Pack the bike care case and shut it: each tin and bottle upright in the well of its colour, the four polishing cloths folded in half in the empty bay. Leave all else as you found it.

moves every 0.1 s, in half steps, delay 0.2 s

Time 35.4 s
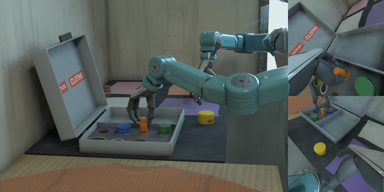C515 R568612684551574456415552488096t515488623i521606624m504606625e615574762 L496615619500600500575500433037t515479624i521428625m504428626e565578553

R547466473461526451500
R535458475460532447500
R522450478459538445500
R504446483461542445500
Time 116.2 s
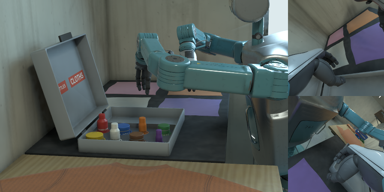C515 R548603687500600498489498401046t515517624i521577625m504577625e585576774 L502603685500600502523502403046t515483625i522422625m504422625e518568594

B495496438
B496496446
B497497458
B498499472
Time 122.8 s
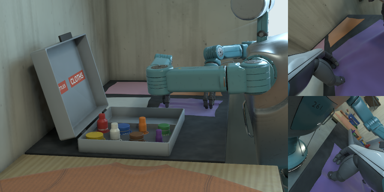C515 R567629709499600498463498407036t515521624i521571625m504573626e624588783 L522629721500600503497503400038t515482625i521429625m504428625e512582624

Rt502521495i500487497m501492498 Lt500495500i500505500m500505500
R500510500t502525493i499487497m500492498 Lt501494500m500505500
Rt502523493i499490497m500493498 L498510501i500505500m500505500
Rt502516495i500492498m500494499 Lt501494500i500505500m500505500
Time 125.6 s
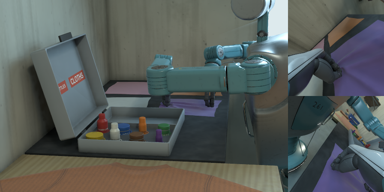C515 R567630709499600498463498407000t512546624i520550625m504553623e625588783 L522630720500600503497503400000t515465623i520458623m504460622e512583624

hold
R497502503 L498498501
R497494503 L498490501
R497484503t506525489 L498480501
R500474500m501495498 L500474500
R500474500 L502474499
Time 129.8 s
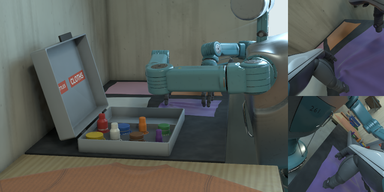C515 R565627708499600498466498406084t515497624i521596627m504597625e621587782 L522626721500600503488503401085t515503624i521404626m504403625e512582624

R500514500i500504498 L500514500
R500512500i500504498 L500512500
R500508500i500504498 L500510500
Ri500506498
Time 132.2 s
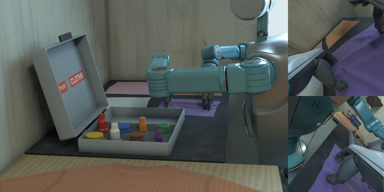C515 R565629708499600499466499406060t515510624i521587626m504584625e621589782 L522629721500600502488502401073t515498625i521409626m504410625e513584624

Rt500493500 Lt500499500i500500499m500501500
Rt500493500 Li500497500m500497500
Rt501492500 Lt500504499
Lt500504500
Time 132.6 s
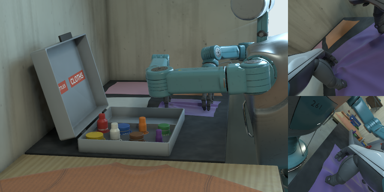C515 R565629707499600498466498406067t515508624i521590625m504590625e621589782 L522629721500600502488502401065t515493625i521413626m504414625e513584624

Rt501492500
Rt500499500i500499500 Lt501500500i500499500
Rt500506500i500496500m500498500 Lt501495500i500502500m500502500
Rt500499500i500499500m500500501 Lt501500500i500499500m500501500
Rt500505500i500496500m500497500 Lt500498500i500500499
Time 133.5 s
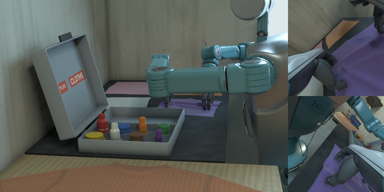C515 R565629708499600499466499406066t515506624i521586625m504587625e621589782 L522629721500600502488502401064t515492624i521414626m504414625e513584624

Rt500507500i500495500m500497500 Lt500501500i500501500m500501500
Rt501514500i500491500m500495500 Li500501500
Rt500503500i501500500m500498500
Lt500499500
Rt501500500i500499500m499500500 Li500501500m500502500
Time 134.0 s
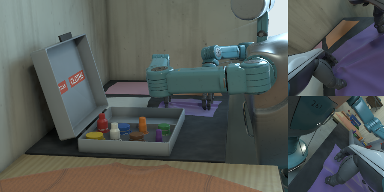C515 R565629708499600499466499406059t515507624i521580625m504584625e621589782 L522629721500600502488502401062t515492624i521416625m504415625e513584624

Rt500505500i500494500m500498500 Lt500497500i500502500m500501500
Rt500501500i500499500m500499500 Lt501491500i500506500m500503500
Rt500503500i500499500m500499500 Lt501485499i500509499m500505499
Ri500502500m500498500 Lt501482498i500510499m500506499
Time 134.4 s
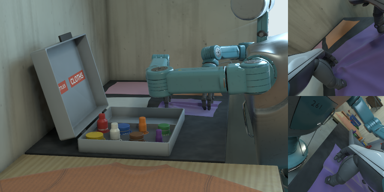C515 R565629708499600499466499406059t515507624i521579625m504583625e621589782 L522629721500600502488502401060t515492624i521417625m504416625e513584624

Rt500506500 Lt501484498i500509499m500506499
Lt500492499m500505500
Rt500504500i500498500 Lt500498500m500504500
Rt501510500i500494499m500497499 Lt500501501m500504501
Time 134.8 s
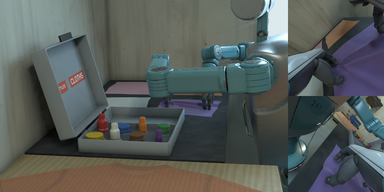C515 R565630708499600499466499406059t515507624i521581625m504581625e621589782 L522630721500600502488502401035t516476623i521428624m504423624e513584624

Rt501516499i500490499m500495499 Lt500502501i500500501
Rt501519499i500490499m500494499
Rt501519498i499492499m500495499 Lt500503501i500498501m500499500
Rt501513499m500495500 Lt500507501i500495500m500496500
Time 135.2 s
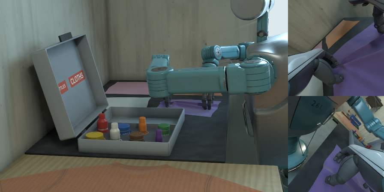C515 R565629708499600499466499406050t515511624i521573625m504578625e621589782 L522630721500600503488503401032t516475624i521429625m504428625e513584624

Rt500507499 Lt499510501i500493500m500494500
Rt500502500i500499501m500497501 Lt499510501i500494500m500494500
Ri501500501 Lt500511500i500496500
Rt500501501 Lt500510500
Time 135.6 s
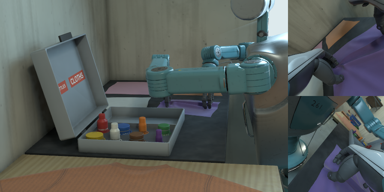C515 R565630708499600499466499406034t515521624i520567624m504572624e621589782 L522629721500600503488503401041t515479624i521423625m504423625e513584624

Rm500498500 Lt500509500
Rt500501500 Lt500505500i500501500m500502500
Ri500502500m500501500
Rt500498500i500506501m500505501
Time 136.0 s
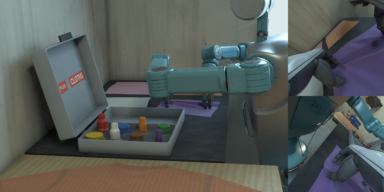C515 R565629708499600499466498406034t515520624i521567625m504570625e621589782 L522629721500600503488503401050t515486624i521421625m504421625e513584624

Rt500496500i500509500m500507500 Li500501500
Ri500508500m500506500 Lt500502501
Rt500496501
Rt500495500 Lt500502501
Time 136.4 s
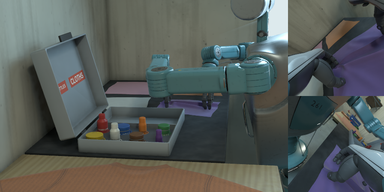C515 R565629708499600498466498406042t515519624i521575625m504576625e621589782 L522629721500600503488503401049t515486624i521422625m504422625e513584624

Lt500502500
Rt500497500i500499500m500499500 Lt500501500i500502500m500502500
Rt500503500 Lt500498500m500501500
Rt500508500i500495500m500497500 Lt500493499i500505499m500502499
Rt501513498i499492499m500496499 Lt501486498i500508499m500504499
Lt501483497i500509498m500505499
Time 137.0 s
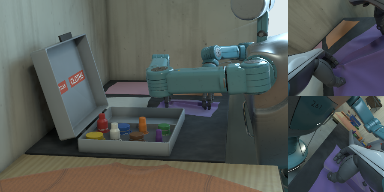C515 R565630708499600498466498406043t515519624i521576625m504577625e621589782 L522629721500600503488503401046t515485625i521424625m504424625e513584624

Rt501509499i500497500 Lt500501501i500497501m500499501
Rt500503500m500499500 Lt499508501
Rt500499501i500501501 Lt499512502
Ri500501500m500499501 Lt499508501i500499500m500501500
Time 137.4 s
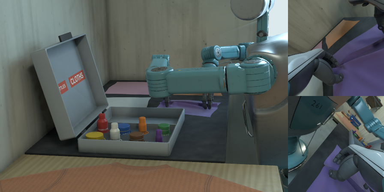C515 R565630708499600498466498406029t516528623i521570625m504573624e621589782 L522630721500600503488503401032t516474623i521429625m504426625e513584624

Rt500497501i500502500m500500501 Lt500507501i500501500
Rt500494501i500503500m500501501
Rt499492501i500503500m500502500
Rt499491501
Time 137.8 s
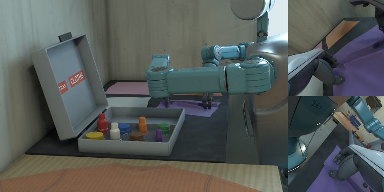C515 R565630708499600498466498406030t516527623i521572625m504573625e621589782 L522629721500600503488503401040t515480624i521426626m504426625e513584624

Rt499491501m500501500
Ri500499500m500498500 Lt500499500i500502500
Rt500494501i500501500m500501500 Lt500494499i500505499m500502499
Rt500501500i500498500m500499500 Lt501488498i500508499m500504499
Rt500507499i500496499m500498499 Lt501484497i500509498m500505499
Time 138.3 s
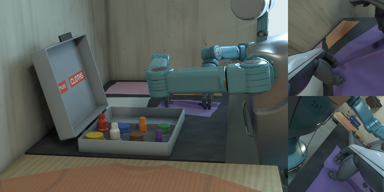C515 R565630707499600498466498406034t515524623i521573625m504573625e621589782 L522629721500600503488503401039t515480624i521427626m504426625e513584624

Rt501510498i500493499m500496499 Lt501485497i500508498m500505499
Rt501513498i500492499m500496499 Lm500504500
Rt501512497i500494499m500496499 Lt500497500i500503500m500503500
Rt501510498i500495499m500496499 Lt500501501i500501501
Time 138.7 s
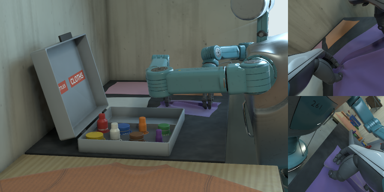C515 R565630708499600498466498406026t516529623i521568624m504571624e621589782 L522630721500600502488502401017t516466622i521437623m504432624e513584624

Rt500505499m500496500 Lt500503501i500499501
Rt500500501i500499501 Lt500503501m500501501
Rt499497502i500501501m500499501 Lt500503501
Rt499496502 Lt500503501i500499501
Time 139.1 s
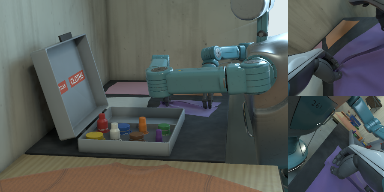C515 R565630708499600498466498406010t516539621i521563623m504566624e621589782 L522630721500600503488503401016t516467623i521437624m504434624e513584624

Rt499496502
Rt499495502i500501501
Ri500501501
Lt499502501
Rt499494501i500502500 Lt499503501i500499500m500499500
R499506503t499492501 Lt499504501i500498500
Rt499486502i500507501m500506501 Lt500510501i500492500m500493500
Rt499484502i500508501m500507501 Lt500511501i500492500
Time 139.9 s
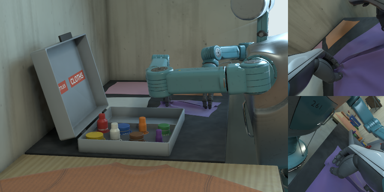C515 R565630708499600498466498406015t516536623i521565625m504566625e621589782 L522630721500600503488503401020t515469624i521435625m504434625e513584624

Rt499483502i500509501 Lt500512500
Rt499483501i500508500 Lt500511500
Rt500484501i500507500
R501506502t500484501i500502500 Lt499507501
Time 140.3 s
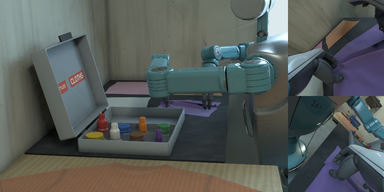C515 R565630707499600498466498406031t515527623i521573626m504572625e621589782 L522630721500600503488503401036t515478624i521427625m504427625e513584624

Rt500486501i500498500
Rt500485501i500499500m500503500 Lt499507501i500498500m500498500
Rm500502500
Rt500486501i500502500m500503500 Lt500508500i500497500m500497500
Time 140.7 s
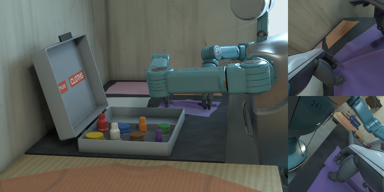C515 R565630707499600498466498406039t515519624i521574625m504573625e621589782 L522629721500600503488503401039t515481624i521427625m504427625e513584624

Rt500486501i500502500m500502500 Lt500509500i500497500m500497500
Rt500486500i500503500m500503500
Rt500486500i500503500m500503500 Lt500508500i500497500m500497500
Rt500487500i500503500m500503500 Lt500508500i500497500m500497500
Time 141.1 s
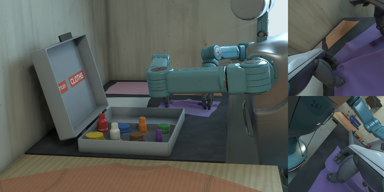C515 R565629707499600498466498406047t515514624i521577625m504577626e620589782 L522629721500600503488503401048t515486624i521423625m504423625e513584624

Rt500487500i500503500m500503500 Lt500509500i500496500m500496500
Rt501487499i500503500m500503500
Rt501487499i500504500m500504500 Lt501507500i500496500m500497500
Rt501487499i500504500m500504500 Lt501507500m500497500
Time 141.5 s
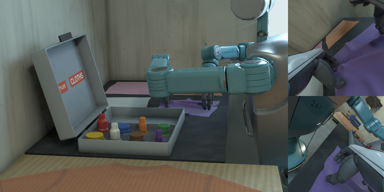C515 R565629707499600498466498406056t515509625i521580625m504580626e620589782 L522629721500600503488503401057t515491624i521420625m504419625e513584624

Rt500488499i500504500m500504500 Lt501507500i500496500m500496500
Rt500488499i500504500m500504500 Lt501507500
Lt501507499i500496500m500496500
Rt501490499i500504500m500505500 Lt501507499m500497500
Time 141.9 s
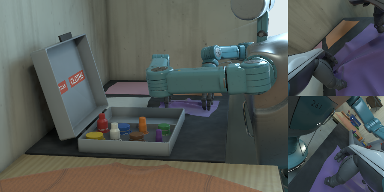C515 R565630707499600499466498406068t515502624i521585625m504585625e620589782 L522629721500600503488503401064t515495624i521415625m504415625e513584624

Rt501493499m500505500 Lt500507499i500496500m500496500
Rt500494499i500504500m500508500 Lt500507500i500496500m500496500
Rt500496499m500508500 Lt500506500m500496500
Rt500495499i500504500m500509500 Lt500506500i500497500m500497500
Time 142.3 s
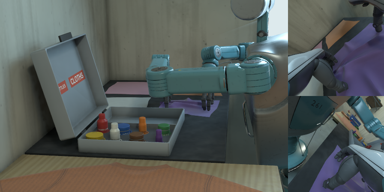C515 R565630708499600498466498406077t515497624i521589626m504589625e621589782 L522630721500600502488502401074t515500624i521411625m504411625e513584624

Rt500496500 Li500497500m500497500
Rt500495500i500504500m500507500 Lt500505499i500496500m500496500
hold
Rt500494499i500504500m500502500 Lt500504500i500496500m500496500
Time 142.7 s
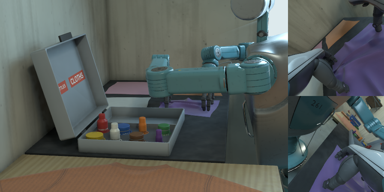C515 R565630707499600498466498406084t515496624i521593626m504597625e621589782 L522630721500600502488502401082t515504624i521407625m504407625e513584624

Rm500499500 Lm500497500
Rt500492499i500504500m501500500 Lm500497500
Lt500503499i500497500m500497500
Rt500494499i500503500m500501500 Lt500504499i500497500m500496500
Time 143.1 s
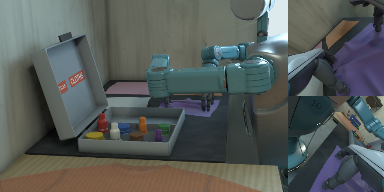C515 R565630707499600498466498406090t515493624i521598626m504599625e621589782 L522630721500600502488503401088t515506624i522403625m504403625e513584624

Rt500494498i500502500m500502500 Lt500505499i500496500m500496500
Lt500505499
Rm500503500
Ri500502500m499504501 Lt500503499i499498500m500498500
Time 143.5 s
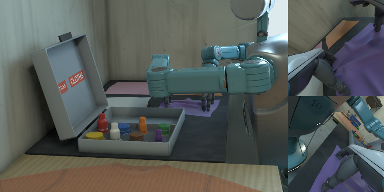C515 R565630708499600498466498406096t515489623i521601625m504600625e621589782 L522630721500600502488502401096t515511623i522398625m504399625e513584624

Rt501498499m499505500 Lt500502499
Rt501500500m499505500 Li500499500
Rt501501501m499506500
Rt500503501 Lt500499500
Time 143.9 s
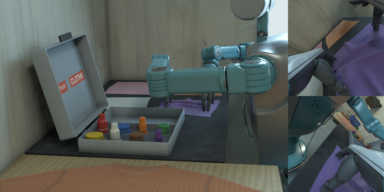C515 R565630708499600498466497406096t515487622i521602626m504601625e621589782 L522630721500600502488502401096t515512623i521398625m504397625e513584624

Rt500504501 Lm500499500
Ri500503499m500504499
Rm500505499 Lt501500499i500498499m500497500
Rt500504501i500503499 Lt501498500
Rt500505501 Lt501497501
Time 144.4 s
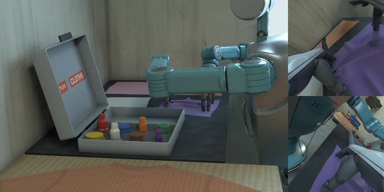C515 R565630708499600498466498406096t515488623i521602625m504606625e621589782 L522630721500600503488503401096t515512623i521397625m504397625e513584624

Ri500503499m501498500 Lt500499501i500499500
Rt501506501m501497500
Rt501505501m500497501 Lt499501500
hold
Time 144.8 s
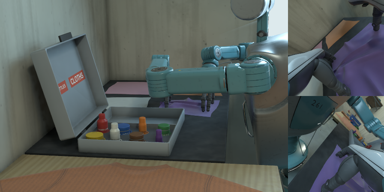C515 R565630708499600499466498406096t515489623i521604625m504608625e621589782 L522630721500600503488503401096t516510623i521394624m504394625e513584624

Rt500503500m500498501
Ri500499500m500498500
Rm500498500 Lt499501499
Rt500501500m500497500
hold
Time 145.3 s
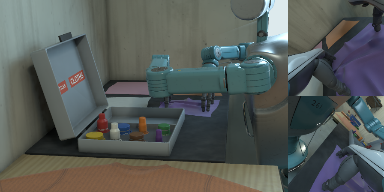C515 R565630708499600498466498406096t516492623i521604625m504606625e621589782 L522630721500600503488503401096t515511623i521395624m504394625e513584624

Lt500500501
hold
Rm500498501
hold
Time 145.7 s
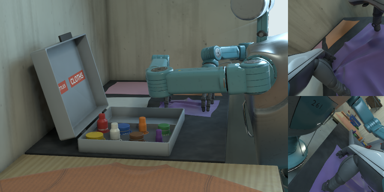C515 R565630708499600498466498406096t515492623i521604624m504606625e621589782 L522630721500600503488503401096t515511623i521395624m504394625e513584624

Lt501501500
hold
hold
hold
L500502500
Lt501502499
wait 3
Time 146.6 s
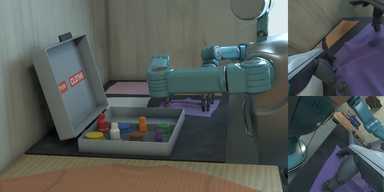C515 R565630708499600498466498406096t516492623i521604624m504605625e621589782 L522630721500600502488502401096t515512623i521395624m504394625e513584624

hold
hold
hold
Lt500499500
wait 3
Rm499498500
Lt499500499
Lt499502499
Rm500498500 Lt499503499
Rt501502500 Lt500500501
hold
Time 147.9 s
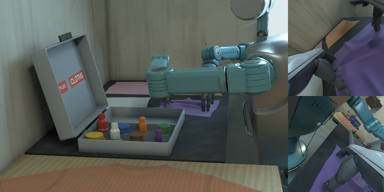C515 R565630708499600498466498406096t515492623i521604624m504605625e621589782 L522630721500600503488503401096t515513622i521395624m504394625e513584624

Lt501498501
hold
Rt501501501 Lt501498501
Lt500498501
Rm500498501 Lt500497501
hold
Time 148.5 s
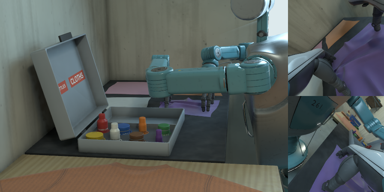C515 R565630708499600498466498406096t516492623i521604624m504605625e621589782 L522630721500600503488503401096t515513623i521395624m504394625e513584624

hold
hold
Rm500499500
Rt500501500 Lt501498500
